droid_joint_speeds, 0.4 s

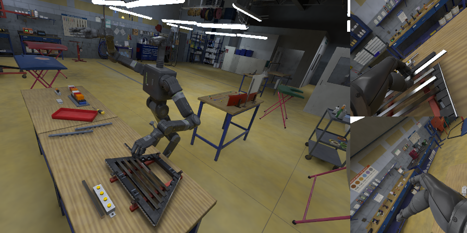R joints 106 48 -59 104 -142 84 -42, 553 -242 1531, 87 47 -11, 47 -88 -1, 96, tips 15 -12 123, 21 106 124, 4 106 125, -13 107 122, -28 104 102. L joints -20 47 33 102 61 -49 -11, 397 545 966, 30 2 -95, -95 -6 -30, 11, tips 15 -38 124, 22 -65 127, 3 -63 126, -10 -40 66, -21 -39 60. Torso joints 392. Base. Camera 716 1221 1587, -57 -71 -43, -81 56 15

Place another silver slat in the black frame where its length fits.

[0.00, 0.00, 0.00, 0.00, 0.00, 0.00, 0.00, 0.00, 0.000, 0.000, 0.000, 0.000, 0.000, 0.000, 0.000, 0.000, 0.000, 0.000, 0.000, 0.000, 0.000, 0.000, 0.000, -0.33, 0.09, 0.45, -0.32, 0.41, -0.29, -0.43, 1.00, 0.000, 0.000, 0.000, 0.000, 0.000, 0.000, 0.000, 0.000, 0.000, 0.000, 0.000, 0.000, 0.000, 0.000, 0.000, 0.000, 0.000, 0.000, 0.000]
